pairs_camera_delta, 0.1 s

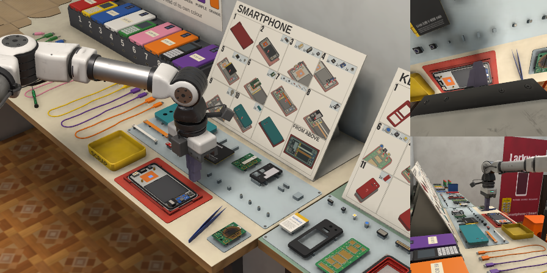R -23 84 1497, 5 83 56, 64 41 -65, 0. Camera 949, -5 -83 -56

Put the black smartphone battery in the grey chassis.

position x=+16 y=-28 z=+39 rotation rx=+0.0 ry=-1.0 rz=-0.7 grip=+38
